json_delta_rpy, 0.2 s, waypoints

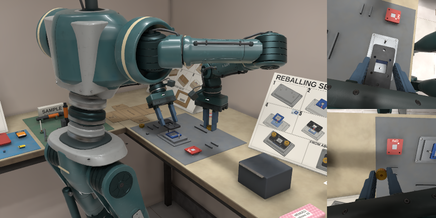R 351 -206 110, -1 1 -100, -3 100 1, 23. L 366 12 63, -12 -55 -83, -98 21 0, 51. Base. Camera -632 -934 638, 67 65 -35, 69 -72 -2

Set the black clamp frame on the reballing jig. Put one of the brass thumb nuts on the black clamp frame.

{"right": {"position": {"x": -0.1, "y": 0.3, "z": 0.2}, "grip": 0.17}, "left": {"position": {"x": -2.7, "y": -4.9, "z": -7.4}, "rotation": {"roll": -0.3, "pitch": 0.0, "yaw": -1.0}, "grip": 0.41}}
